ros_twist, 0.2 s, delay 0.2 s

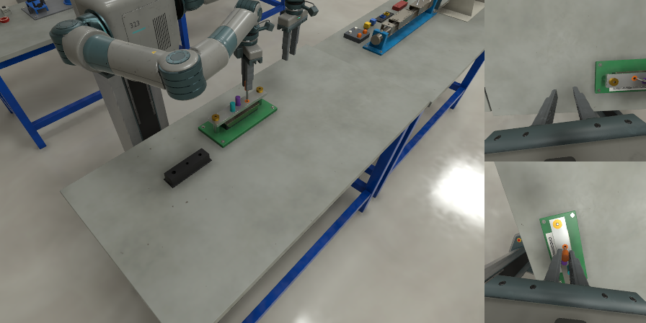R 442 142 149, 0 0 -100, 89 -46 0, 17. L 461 381 168, 0 0 -100, -2 -100 0, 40. Base. Camera 1040 -630 843, -41 51 -75, 78 63 0

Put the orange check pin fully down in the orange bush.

right_twist: {linear: {x: -0.001, y: -0.004, z: -0.027}, angular: {x: 0.00, y: 0.00, z: 0.00}}
right_gripper: {position: 0.009}
left_twist: {linear: {x: 0.000, y: 0.000, z: 0.000}, angular: {x: 0.00, y: 0.00, z: 0.00}}
left_gripper: {position: 0.040}
cmd_vel: {linear: {x: 0.000, y: 0.000}, angular: {z: 0.00}}
